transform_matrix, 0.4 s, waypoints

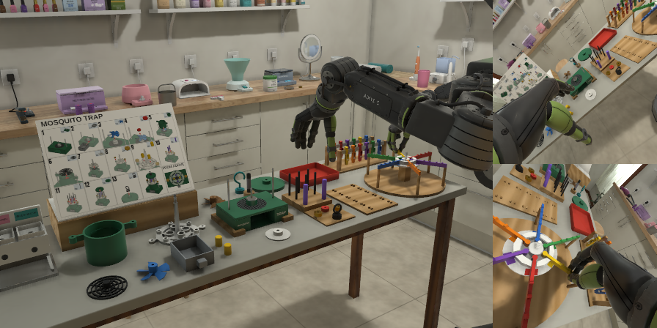R 508 -297 95, 2 1 -100, 61 79 2, 1, tips 15 39 125, 23 56 125, 6 55 126, -10 43 56, -22 42 51. L 289 452 311, 0 0 -100, -94 35 0, 96, tips 15 12 123, 21 -106 124, 4 -106 125, -13 -107 122, -28 -104 102. Base. Camera -386 1272 646, 71 -62 -33, -66 -75 -2
right matrix: -0.790 0.613 0.021 0.508 0.613 0.790 0.012 -0.297 -0.009 0.023 -1.000 0.095; gripper: 0.001; thumb: 0.015 0.039 0.125; index: 0.023 0.056 0.125; middle: 0.006 0.055 0.126; ring: -0.010 0.043 0.056; little: -0.022 0.042 0.051
left matrix: -0.345 -0.938 -0.003 0.289 -0.938 0.345 -0.005 0.452 0.005 0.001 -1.000 0.311; gripper: 0.096; thumb: 0.015 0.012 0.123; index: 0.021 -0.106 0.124; middle: 0.004 -0.106 0.125; ring: -0.013 -0.107 0.122; little: -0.028 -0.104 0.102
base: 0.000 0.000 0.000

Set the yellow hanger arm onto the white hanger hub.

right matrix: -0.790 0.613 0.021 0.507 0.613 0.790 0.012 -0.298 -0.009 0.023 -1.000 0.092; gripper: 0.000; thumb: 0.014 0.053 0.120; index: 0.022 0.050 0.123; middle: 0.006 0.048 0.123; ring: -0.011 0.043 0.056; little: -0.022 0.042 0.050
left matrix: -0.345 -0.938 -0.003 0.289 -0.938 0.345 -0.004 0.452 0.005 0.001 -1.000 0.311
